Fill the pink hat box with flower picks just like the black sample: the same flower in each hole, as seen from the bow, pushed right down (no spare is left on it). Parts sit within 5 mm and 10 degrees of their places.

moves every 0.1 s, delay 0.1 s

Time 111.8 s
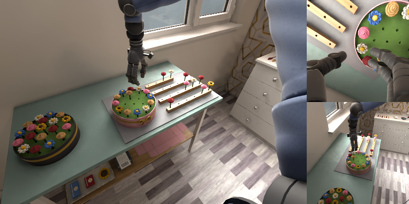C543 R482611416500600499457499409052t500462677i515536678m485536678e575490371

R529499532501482499500e514514505
R529500532501483499500
R530502534501483500500
R529500534501483500500
R528499533501483499500e507514505
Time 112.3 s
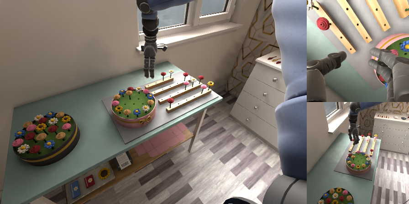C543 R498613435499600499489499401052t500462677i515536678m485536678e582493371

R528500532501482499500e505515506
R529503532501482499500
R527507531501483500500e499511506
R522512526501485500500e502522510
R515517516501487499500e502523510
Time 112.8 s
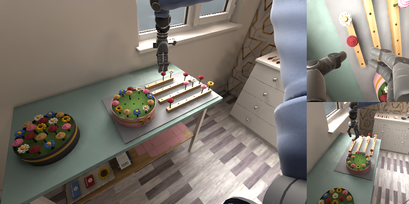C543 R513615453499600499521499402052t500462677i515536678m485536678e584498373

R507519507501490499500
R501511501
R500502498501499500500
hold
R500498499
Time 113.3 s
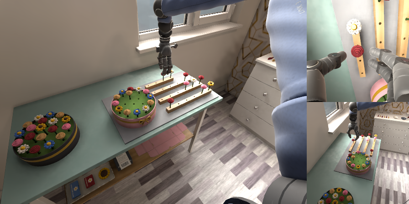C543 R516621456500600500533500406052t500462677i515536678m485536678e585504375

R499501500t500505500i500496500m500495500
R498510500t500513500i500488500m500488500
R498517500i500488500m500488500
R499514500t500503499i500498499m500498499
R499506499t500509497i500493498m500492498
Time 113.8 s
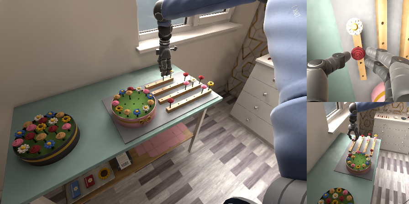C543 R516627456500600500533500405031t500473677i515526678m485526678e585506376

Rt500503499i500498499m500498499
Rt500511498i500491499m500492499
Rt500515495i500487497m500488497
R500497499t500518494i500485496m500486496
R500487499
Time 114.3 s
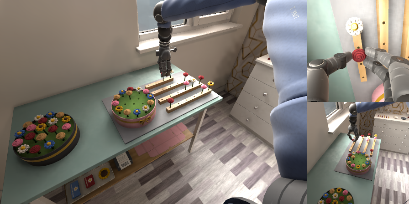C543 R516628456500600500533500405026t500476676i515525678m485524678e585507377

R500473499t500516494i500487496m500488496
R499458498t500514495i500488496m500489497
R497449496e492475491
R492446491
R486449483t500513496i500489497m500490497
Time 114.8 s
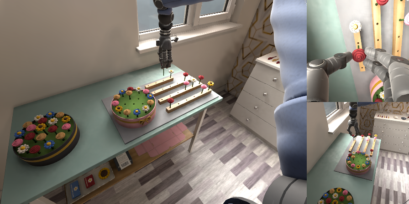C543 R515609456499600501533501405026t500476676i515525678m485524678e585499373

R478463471
R470477462t500512496
R465490457m500491497
R463496456t500511496i500490497e492495499
R464499455e491496500
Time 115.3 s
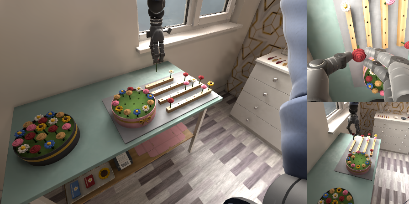C543 R501596439500600501532501405026t500476676i515525678m485524678e584489368

R464499455m500492497e491497501
R464499455e490499502
R464499454e488499502
R464499455e486500503
R464499455e483499503
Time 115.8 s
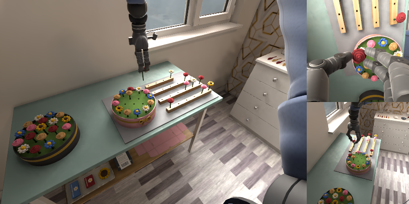C543 R483596415500600501532501405026t500476676i515525678m485524677e579486368

R464499455e482500503
R465500456e480500503
R467504458e479502505
R471509464e481506506
R482516478e488511508
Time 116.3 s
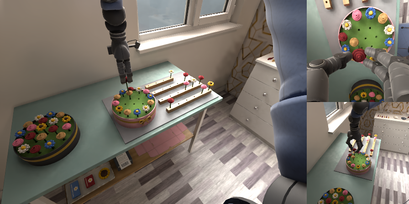C543 R464598391501600501532501405026t500476676i515525678m485524677e567485369

R492519490e495513508
R498512497
R500504499
hold
hold
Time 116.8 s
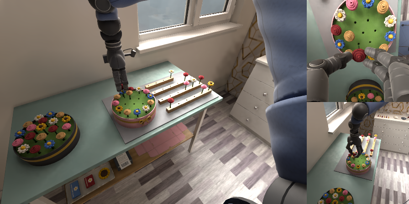C543 R462604389500600500532500405026t500476676i515525678m485524677e565488371

R498509498
R497520498
R498523499
R499520499
R500517498
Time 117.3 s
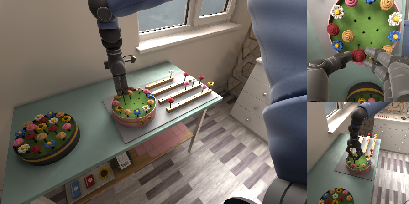C543 R461611389500600500533500405026t500476676i515525678m485524677e564492373

R500518498e499511506
R501519499e499511506
R501518500e500512506
R500511500
hold
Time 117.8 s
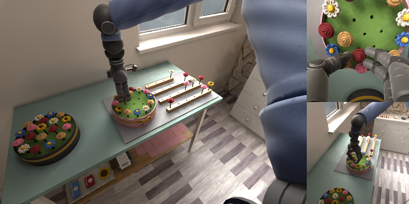C543 R462622389500600500533500405026t500476676i515525678m485524677e563497376

Rt500512496i500489497m500491498
Rt500513496
Rm500490498
Rt500508498i500493498m500494499
R500499499t500501500i500499500m500499500
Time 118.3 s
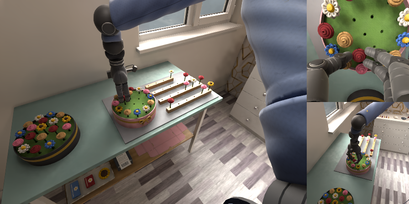C543 R462622389500600500533500405026t500476676i515525678m485524677e563498376

Rt500499500i500501500m500501500
R500498499t500498500i500503500m500503500
R499494499t500497500i500504500m500504500
R499483498t500493500i500506500m500507500
R503474503500498500500t500489500i500510500m500511500
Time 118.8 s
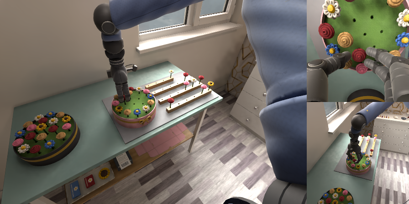C543 R462620389500600500533500405033t500473677i515528678m485527678e563497376

R514474515500495500500i500507500m500508500
R524480527500491500500e521490493
R532491534500487500500m500502500e523495494
R535498538500484500500e522500496
R535500539500483499500
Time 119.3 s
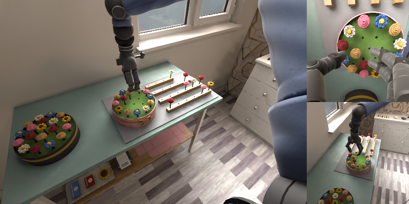C543 R473611401500600499547500412051t500462677i515536678m485536678e572492373

R535500540501484499500
R536500540501484500500
R536500539501484500500e515501497
R536499539501483500500
R535499539501483499500
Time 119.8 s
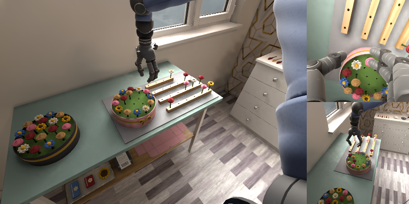C543 R492612423499600499572500430052t500462677i515536678m485536678e582492370

R536500540501484499500
R535501539501484499500e511516506
R536501539501483500500
R536501539501484500500
R536499540501484499500e499509504
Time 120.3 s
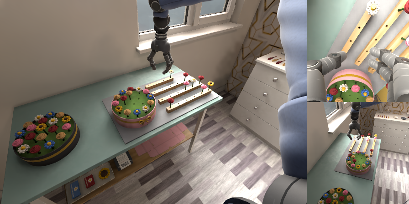C543 R511613445499600499590500455052t500462677i515536678m485536678e588496371

R534501537501484499500e499517508
R530508533501485499500e498519509
R524515527501487499500
R514519516501490499500
R505517505501493500500e502518507
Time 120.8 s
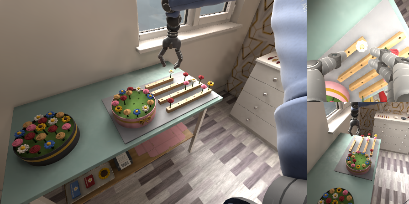C543 R527618463500600499598500481052t500462677i515536678m485536678e587502374

R500508500
hold
hold
hold
R502509498t500507500i500493500m500494500
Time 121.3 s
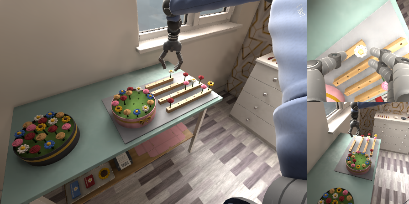C543 R528621464500600500599500485052t500462677i515536678m485536678e588506375

R505518499t500512500i500488500m500488500
R504516499t500512500i500488500
R500507499t500501500i500499500m500499500e502515505
Rt500506498i500495499m500496499
Rt500513496i500490497m500491498
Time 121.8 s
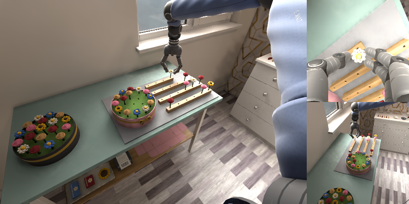C543 R529628464500600500599500485033t500472677i515527678m485527678e590510376

Rt500519494i500485496m500486496
R500496498t500517494i500486495m500487496
R500487498i500486495m500487496
R500474499t500515495i500486496m500488497
R499460499t500514495i500487496m500489497
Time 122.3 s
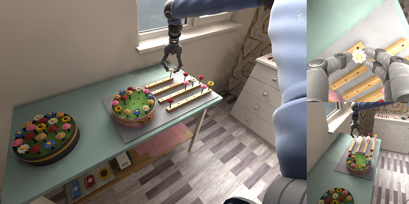C543 R529625464500600500599500485026t500476676i515524678m485524677e590510376

R498451497i500488496
R494448491t500513496i500488497m500490497
R489451484t500514495i500487496m500489496
R480461474
R473474464e499483492
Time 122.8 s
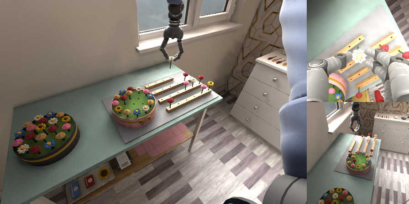C543 R526600460499600500599501485026t500476676i515524678m485524677e590498371

R469487457
R468495456t500514495i500488496m500490497
R468499455
R468499455e498495498
R467499454e494490496
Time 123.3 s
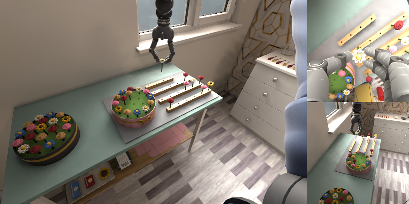C543 R510596437500600500599500485026t500476676i515524678m485524677e593492367

R466498454e493492497
R466498454
R468499455
R468499456
R468499456
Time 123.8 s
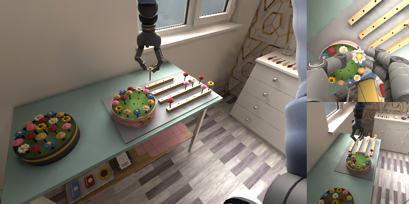C543 R494596414500600500599500485026t500476676i515524678m485524677e589487366

R466499454e485496502
R466499454e482493501
R466498454e477483495
R468500456e476483495
R470504458e478493500
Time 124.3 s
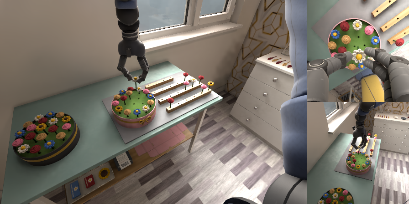C543 R476596390501600500599500485026t500476676i515524678m485524677e580482365

R475510465
R485517479
R493519491
R498512497
hold
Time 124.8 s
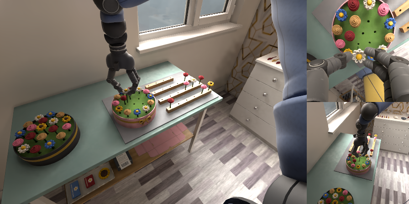C543 R468603379500600500599500485026t500476676i515524678m485524677e571482367

hold
hold
hold
R500510499
R502520499
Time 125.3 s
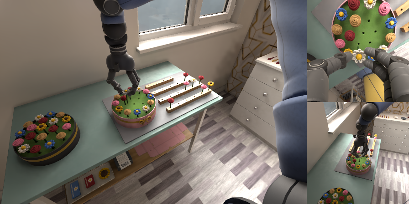C543 R468604379500600500599500485026t500476676i515524678m485524677e571483367

R502523499
R500519499e499510506
R499518498
R499518498
R499519499
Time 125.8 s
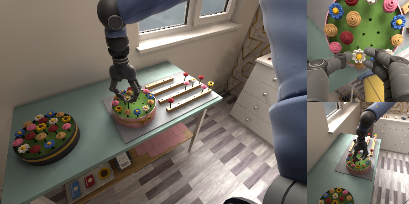C543 R469617378500600499599500485026t500476676i515524678m485524677e569489372

R499518500
R499511500
hold
hold
hold
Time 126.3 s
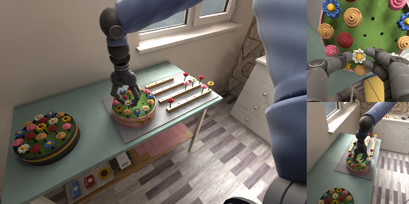C543 R468622379500600499599500485026t500476676i515524678m485524677e568493373

Rt500510496i500491497m500493498
R500498499t500503499i500497499m500498499
R500497499t500499500i500501500m500501500
R499495499t500498500i500502500m500502500
R499486499t500497500i500503500m500503500
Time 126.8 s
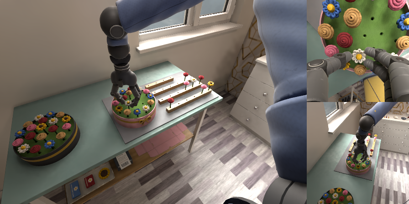C543 R469621379500600499599500485029t500474676i515525678m485525677e569493373

R502476499t500496500i500504500m500504500
R517474502501504500500t500489500i500511500m500511500e522487490
R534479506501509500500i500509500m500509500e537492489
R547488508500514500500e548501490
R553498509499517500500e551508491
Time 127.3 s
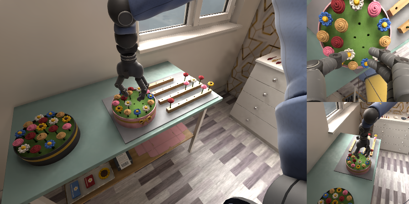C543 R479611381499600501597501476049t500464676i515535678m485535677e578487369

R554502510499518499500
R553502510500517499500
R553501510500517499500m500500501
R554502509500518499500e549512484
R549506508500517499500e542513486
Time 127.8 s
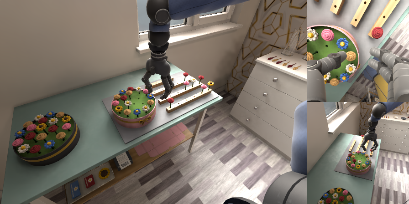C543 R510613387499600500582501443052t500462676i515536678m485537678e611494361

R541512507500515499500e534516490
R526518505500512499500
R512520502501509499500
R503513500501505499500
hold
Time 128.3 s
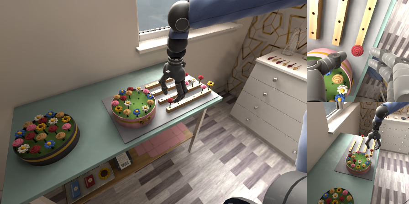C543 R523621390499600500570500428052t500462676i515536678m485536678e621501359

hold
hold
R497509499t500503501i500496500m500495500
R496518500t500511501i500488500m500487500
R497516500t500511500
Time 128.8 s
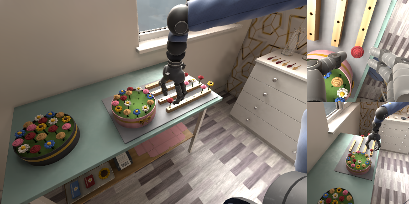C543 R522624390500600500569500428049t500464677i515535678m485534678e620502360

R498507500t500504500i500498500m500498500
Rt500507498i500495499m500495498
Rt500504500i500497500m500497500
Rt500507499i500494499m500494499
R499497499t500512496i500490497m500489497
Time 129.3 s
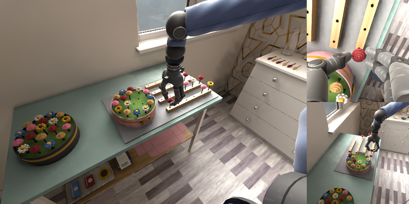C543 R522628390500600500570500428029t500474676i515526678m485525678e619504362

R500487499t500519492i500485495m500485494e502494496
R499474498t500516494i500488496m500487496e503487492
R498460498i500487496m500487496e503482489
R495452499e501479488
R485449503t500514495i500488496e490477492
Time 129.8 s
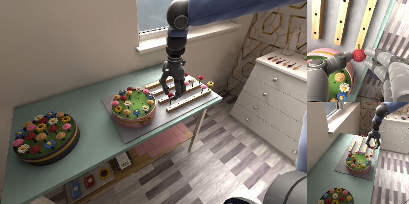C543 R521616390500600500569501428026t500476676i515524678m485523678e620499358

R473455505m500488496e478477499
R460470508i500488497e464481509
R451484510t500513496e455487516
R447494511e451494519
R446497511e451497518
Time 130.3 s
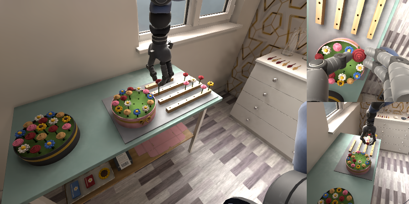C543 R503599394500600500569500428026t500476676i515524678m485523678e606487360

R449501510i500490497m500489497e453500517
R453503508t500513496e457502515
R465508505t500512496m500490497
R480512503i500491497
R493509501t500511496
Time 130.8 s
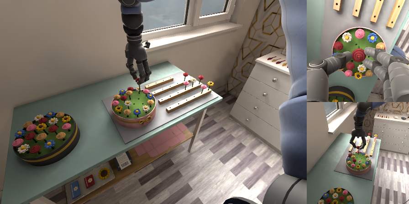C543 R481602399501600500570499428026t500475676i515524678m485523678e582486367

R498503499m500491497
hold
hold
R498510498
R497520498
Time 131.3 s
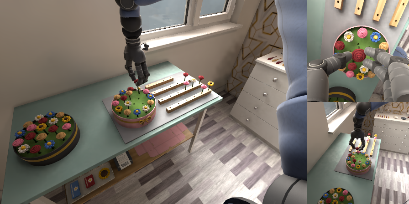C543 R479604399500600500569500428026t500475676i515524678m485523678e580488369

R498523499
R499519499
R500517498
R500518498e498511506
R499519498e498511506
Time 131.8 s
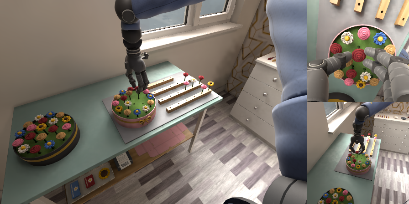C543 R479616399500600500570500428026t500475676i515524678m485523678e579494372

R499518499e498512506
R500511499
R500503499
hold
Rt500513496i500490497m500490497
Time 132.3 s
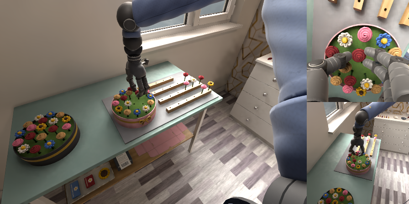C543 R479622399500600500570500428026t500475676i515524678m485523678e578497374

Rt500510497i500493498m500492498
Rt500503499i500497499m500497499
R499499499t500499500i500501500m500501500
Rt500498500i500502500m500502500
R500497498t500497500i500503500m500503500
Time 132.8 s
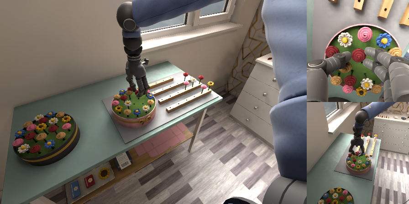C543 R479621399500600500570500428029t500474676i515525678m485524678e578497374

R500487498t500496500i500504500m500504500
R502477499t500489500i500511500m500512500
R514473502500504500500t500491500i500509500m500510500
R529476506500508500500e528492489
R543486510500512500500e538499489
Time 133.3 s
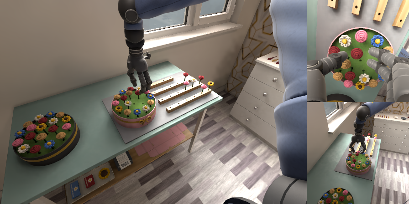C543 R483613400500600500567500425049t500463676i515535678m485535678e582494372

R549496511500515500500e542506490
R551501511499516500500e542511491
R551500511500517499500e542510489
R551499511500517499500e540510488
R551499511500517499500e539511487
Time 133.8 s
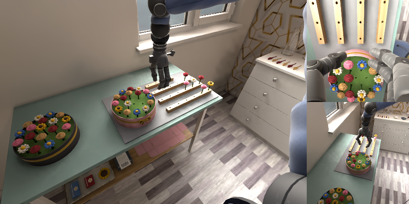C543 R509612406499600500543500410051t500463676i515536678m485536678e604496365

R550500511500516499500e538511486
R552501512500516499500e537513485
R552500512500517499500e535513485
R552499511500517499500e534513484
R551499511500517499500e532513484
